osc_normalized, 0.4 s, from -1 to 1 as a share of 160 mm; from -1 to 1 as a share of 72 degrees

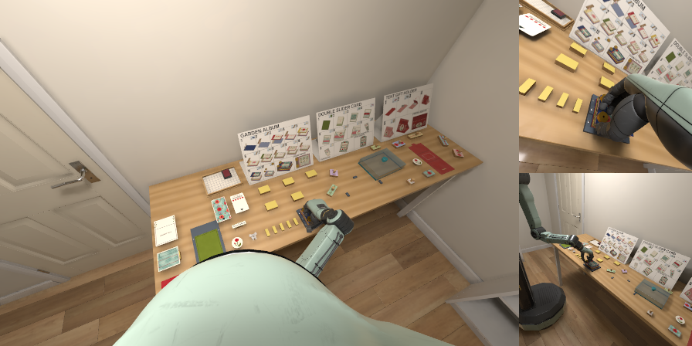R 464 -322 57, 2 0 -100, 100 -3 2, 27, tips 18 33 148, 30 79 150, 8 79 149, -13 48 78. Base. Head -10 52. Camera 104 -13 928, 61 -11 -79, -17 -98 0

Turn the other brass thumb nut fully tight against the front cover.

[0.003, -0.001, 0.075, 0.000, 0.000, 0.000, 0.52, 0.009, 0.003, 0.003, 0.000, 0.000, 0.000, 0.000, 0.000, 0.000, 0.000, 0.001, 0.008, 0.000, 0.000, 0.000, 0.000, 0.000]
